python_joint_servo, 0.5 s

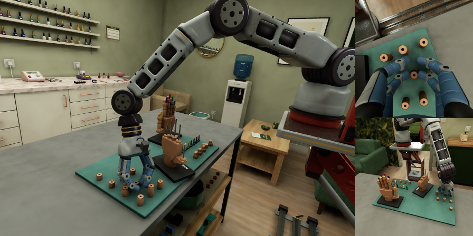R joints -43 71 71 23 51 -44, 606 488 37, -32 11 -94, 33 94 0, 13, tips 18 -15 147, 18 14 147, -18 16 147, -18 -16 147. Torso joints 557. Camera 269 859 412, 49 -82 -30, -84 -53 9
arm.servo_j([-0.742, 1.233, 1.231, 0.401, 0.890, -0.775])
arm.gripper.move(0.013)
arm.move_thumb(0.018, -0.015, 0.147)
arm.move_index(0.018, 0.014, 0.147)
arm.move_middle(-0.018, 0.016, 0.147)
arm.move_ring(-0.018, -0.016, 0.147)
torso.move(0.557)

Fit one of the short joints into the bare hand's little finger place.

arm.servo_j([-0.735, 1.111, 1.307, 0.386, 0.934, -0.758])
arm.move_middle(-0.018, 0.013, 0.147)
arm.move_ring(-0.018, -0.013, 0.147)
